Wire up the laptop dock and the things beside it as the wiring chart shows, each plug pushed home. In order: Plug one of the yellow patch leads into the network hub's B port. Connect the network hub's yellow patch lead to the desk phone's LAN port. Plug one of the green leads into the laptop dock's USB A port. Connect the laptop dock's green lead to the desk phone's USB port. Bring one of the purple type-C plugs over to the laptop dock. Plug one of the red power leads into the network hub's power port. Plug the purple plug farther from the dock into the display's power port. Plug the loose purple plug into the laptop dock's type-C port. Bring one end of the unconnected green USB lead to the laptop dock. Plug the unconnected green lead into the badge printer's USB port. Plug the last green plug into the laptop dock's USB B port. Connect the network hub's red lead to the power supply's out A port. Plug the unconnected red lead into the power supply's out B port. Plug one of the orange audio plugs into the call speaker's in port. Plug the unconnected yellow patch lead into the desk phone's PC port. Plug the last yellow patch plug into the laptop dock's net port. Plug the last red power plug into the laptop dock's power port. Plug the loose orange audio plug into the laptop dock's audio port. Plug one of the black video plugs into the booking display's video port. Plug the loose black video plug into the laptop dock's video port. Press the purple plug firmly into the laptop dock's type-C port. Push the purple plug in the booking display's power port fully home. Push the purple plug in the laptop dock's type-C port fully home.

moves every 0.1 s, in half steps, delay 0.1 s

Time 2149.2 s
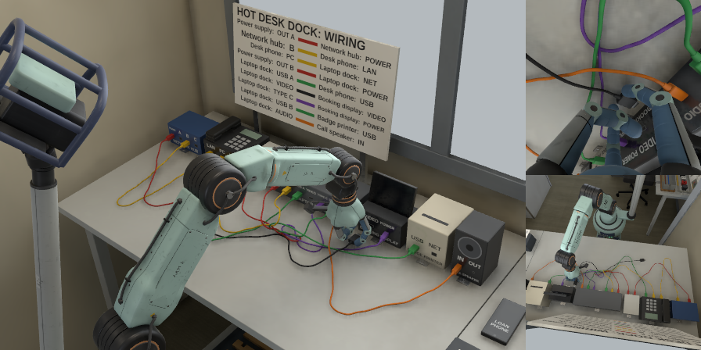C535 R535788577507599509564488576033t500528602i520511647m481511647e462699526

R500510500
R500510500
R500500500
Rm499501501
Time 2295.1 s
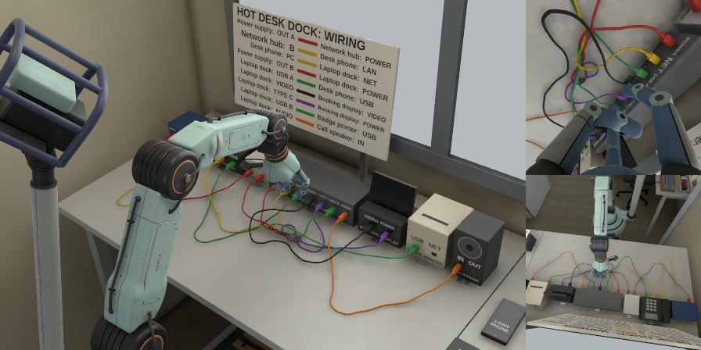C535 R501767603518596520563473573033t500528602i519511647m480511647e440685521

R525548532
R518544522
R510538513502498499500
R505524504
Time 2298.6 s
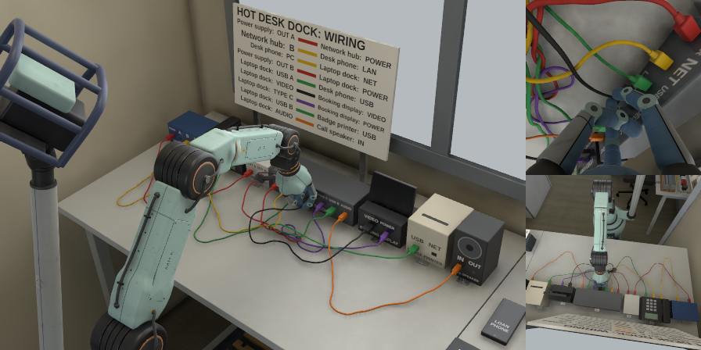C535 R507782611518596521563473573015t500528602i508502647m490502647e448694532

Ri495508500m506511499
Ri494509499m507512498
Ri495510499m508512498
hold
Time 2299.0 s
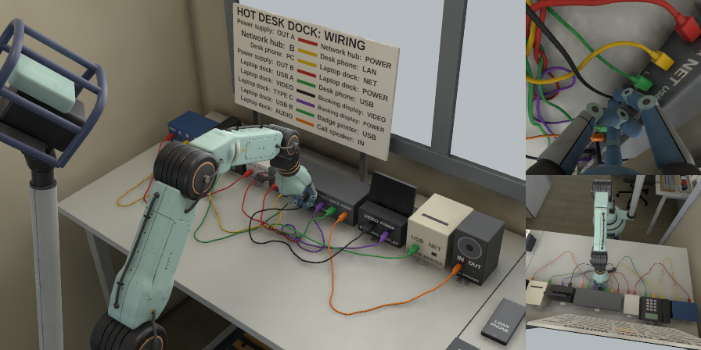C535 R507782610518596521563473573016t500528602i507505647m490506647e448694532

hold
R504502507
hold
Ri500498500m501498500
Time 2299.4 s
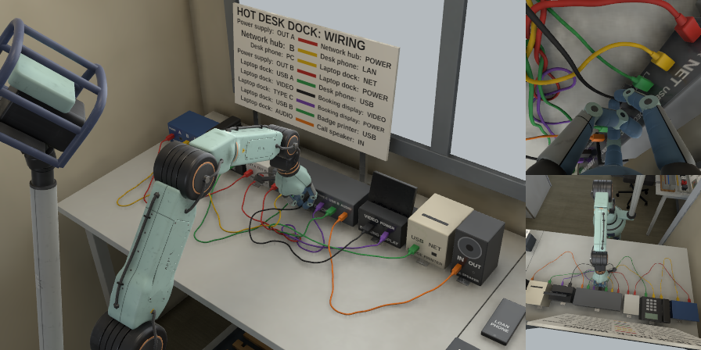C535 R507783610518596520563473573016t500528602i507506646m491506646e448694532

R504502507i499496500m501497501
Ri499495500m502496501
Ri498498500m503499501
Ri498501500m504502500
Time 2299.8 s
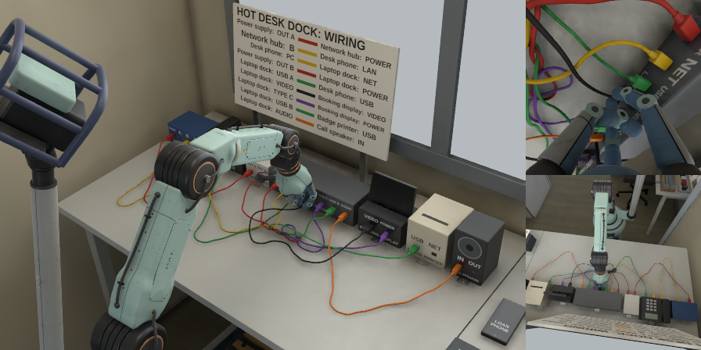C535 R508782611518596521563472573014t500528602i508501647m491502647e448694532

Ri498503500m504506500
Ri499503499m504509498
Ri498503499m503511497
Ri497505499m503513497
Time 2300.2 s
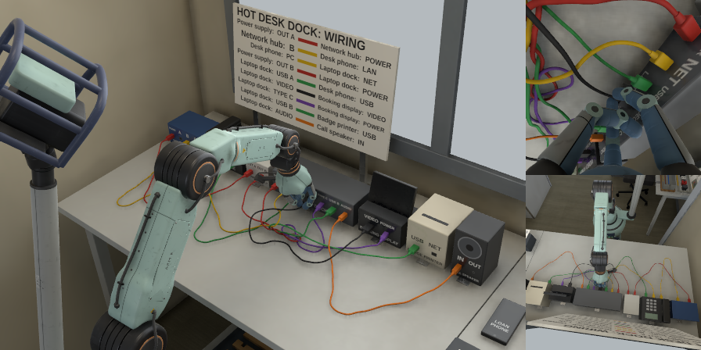C535 R507783611518596521563473573014t500528602i508502647m491503647e448694532

R501500502i497505499m504513497
Ri497505500m505513499
Rm507512500
Ri498503501m508511502
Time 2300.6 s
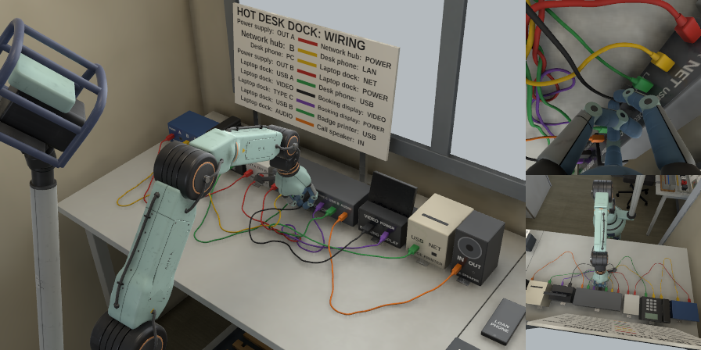C535 R507783610518596521563473573016t500528602i507505646m490506645e448694532

Ri499501502m512507501
Ri498500501m513506500
R504502507
R505502509i497499497m498499498
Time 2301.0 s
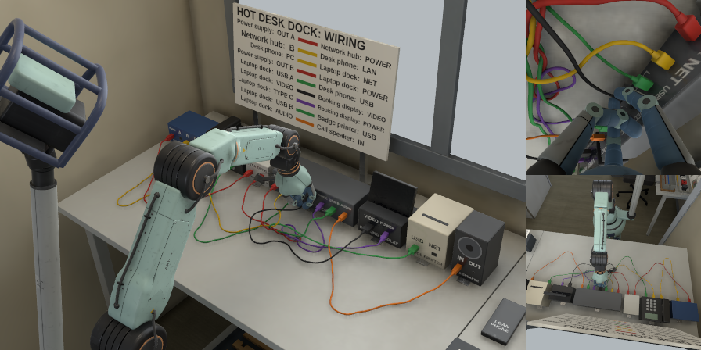C535 R507782610518596520563473572015t500528602i510504649m493505648e448694532

R506502510i494500495m493502499
Ri492502494m489505499
Ri491505495m492508500
Ri493508497m495511501
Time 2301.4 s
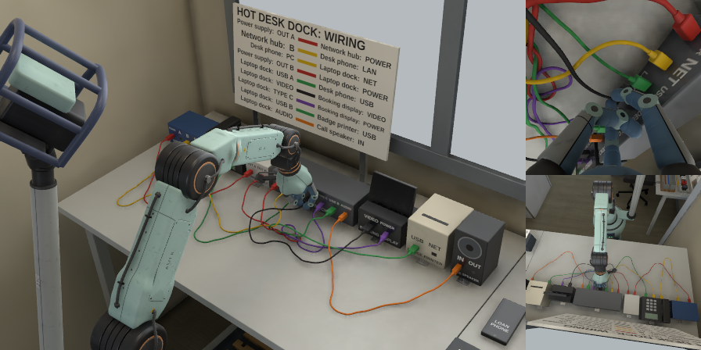C535 R508783611518596521563473573015t500528602i506501644m488502645e448694532

Ri494510501m501512503
Ri496511504m509511503
Ri495510503m518508499
hold
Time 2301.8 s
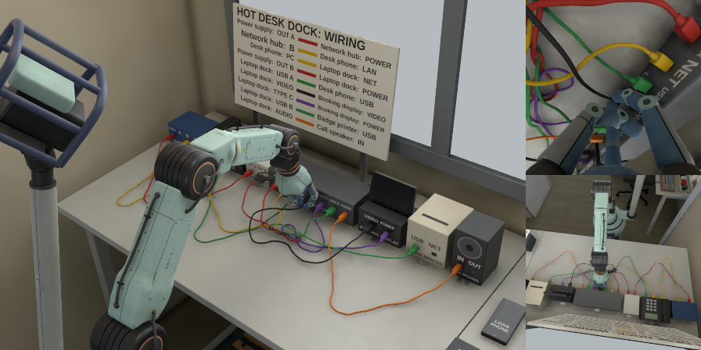C535 R507783611518596521563473573016t500528602i506504646m488505647e448694532

hold
hold
R508502509
R508502514
R508502514i500501499m501501499
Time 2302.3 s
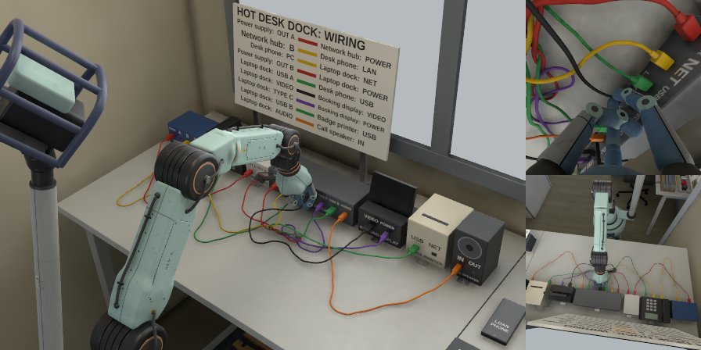C535 R507783611518596520563473573014t500528602i507503647m491504648e448694532

R508502514m501503498
R507502512i501505499m502506497
Ri501511500m504511498
Ri501517503m506517500
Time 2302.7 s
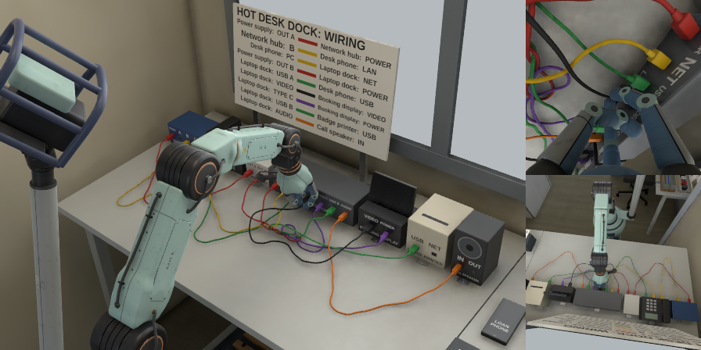C535 R508783612518596520563473573014t500528602i507499644m490500644e448695533

Ri501521504m507519502
hold
hold
R499500503i499502502m502503502
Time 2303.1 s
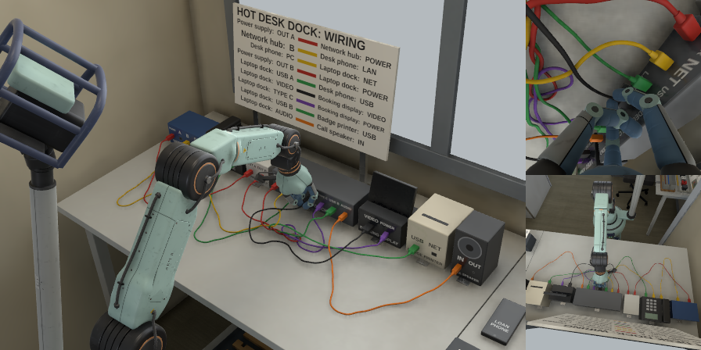C535 R508783611518596520563473573015t500528602i508503645m491503645e448695533

R492500493i498503504m502504503
R488502488i495501502m503504502
R486502485i497500501m505502501
R489502490i499497498m503498498
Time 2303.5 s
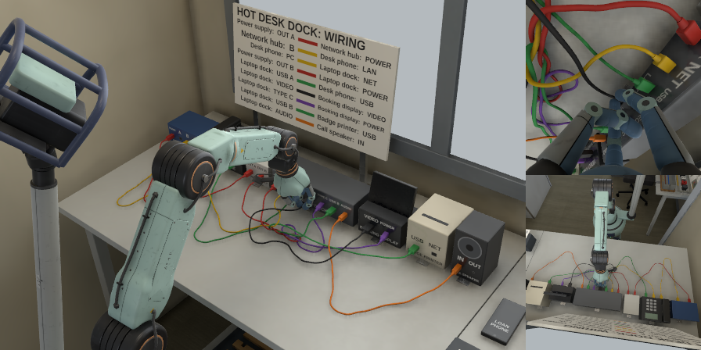C535 R506783609518596521563472573019t500528602i507509650m490509649e447693531

Rm502495497
Ri499496497m501494497
Ri499497498
R500500500500500500500i504500499m497499499
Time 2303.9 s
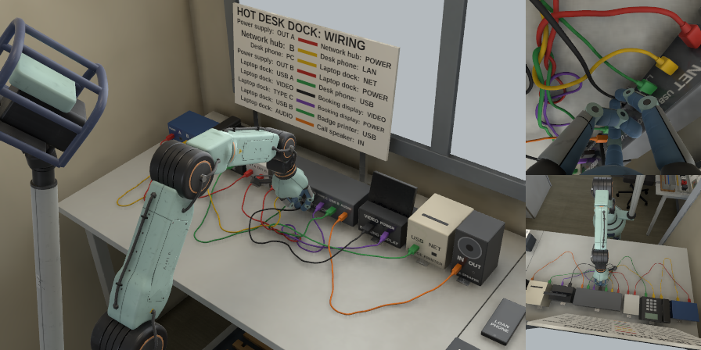C535 R505783609518596521563472573018t500528602i508506648m490508648e446692530

Ri512505499m490504498
hold
hold
hold
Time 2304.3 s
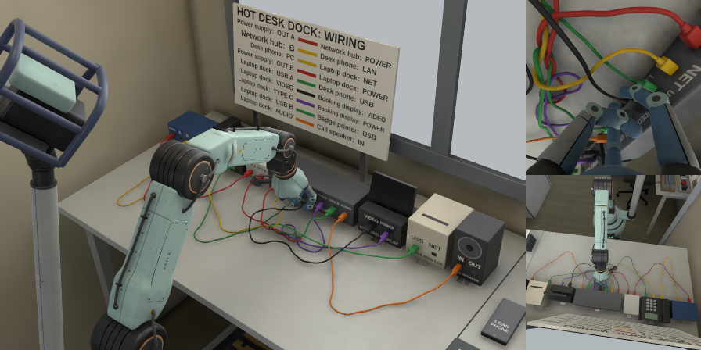C535 R505783609518596521563472573030t500528602i518510647m482511646e446692530

hold
hold
hold
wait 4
R497484495
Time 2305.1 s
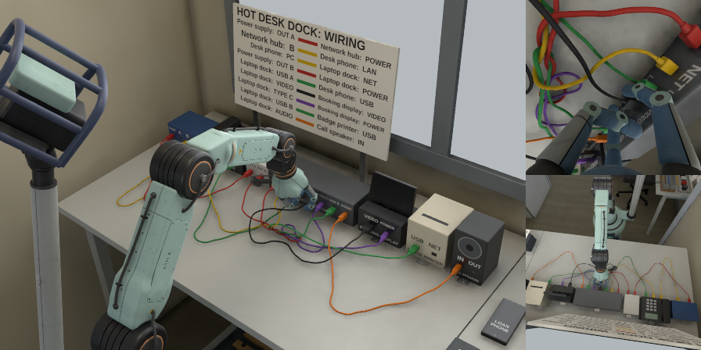C535 R505783609518596521563472573033t500528602i520511647m480512646e446692530

R491466489
R482444473498500501500
R473430458497500502500
R465428444496500505500
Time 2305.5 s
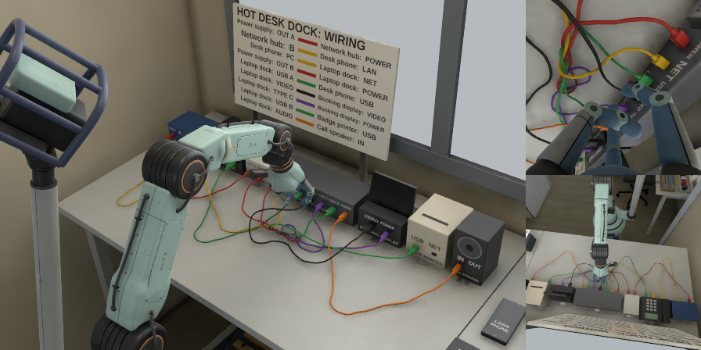C535 R502774604518596520563473573033t500528602i520511647m480512646e443688526

R459432434494500506500
R457434430492500507500
R457434426491500508500
R458440425491500508500
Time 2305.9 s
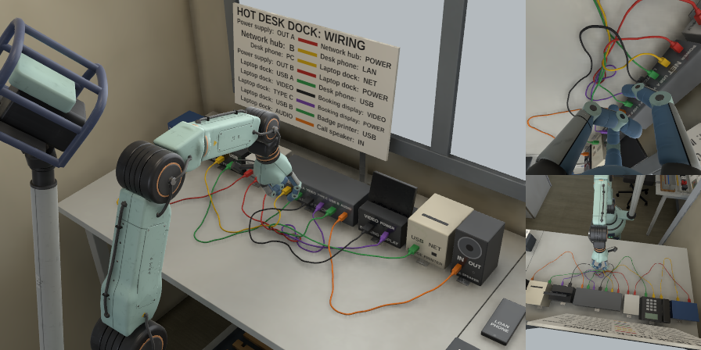C535 R493759590514598517564478574033t500528602i520511647m480512646e434680513

R456442424491500508500
R454442420491500505500
R456446421491500505500
R460452428494500506500
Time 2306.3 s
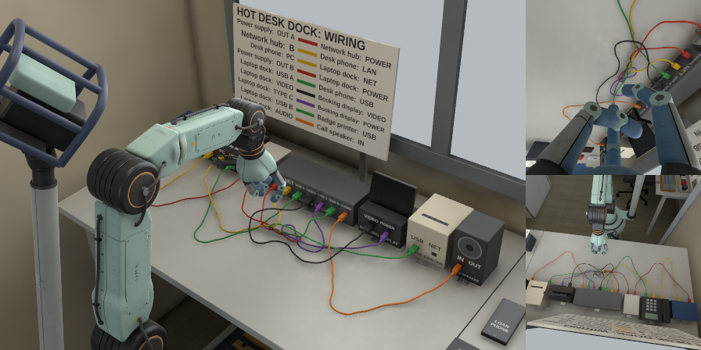C535 R483746573510599512564484575033t500528602i520511647m480512646e424675499

R467458438
R475472457497500502500
R486484476
R494494490
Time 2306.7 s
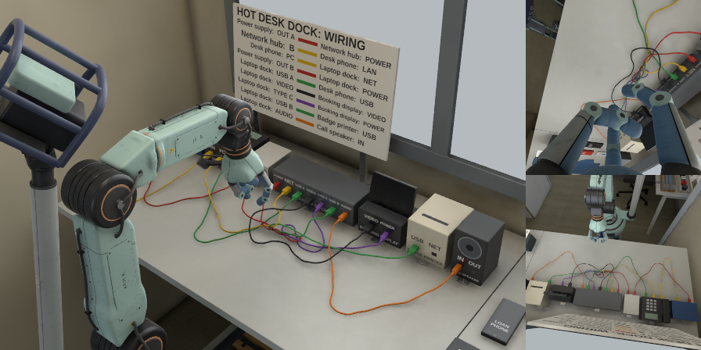C535 R476738561508599510565487575033t500528602i520511647m480512646e416674489

R498498497
hold
hold
Rt500488520i499500499m501499500
Rt500455541i509506500m491505500
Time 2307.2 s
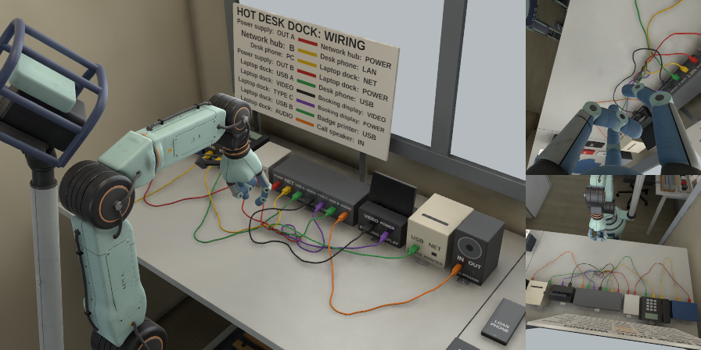C535 R475738560508599509565488575033t500528602i520511647m480512646e415674488

Rt500436538i518510500m481511500
Rt500435522i526515501m477513501
Rt500452508i532518500m468518500
Rt500457502i535520499m465520500
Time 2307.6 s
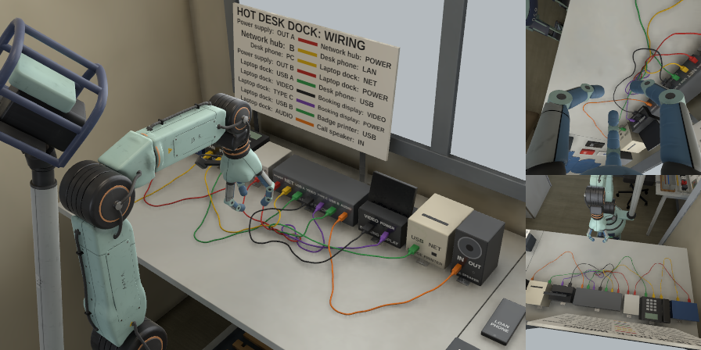C535 R475738560508599509565488575061t500466646i535520647m465520647e415674488

Rt500468499
Rt500480498
Ri505503499m496503499
Ri502501500
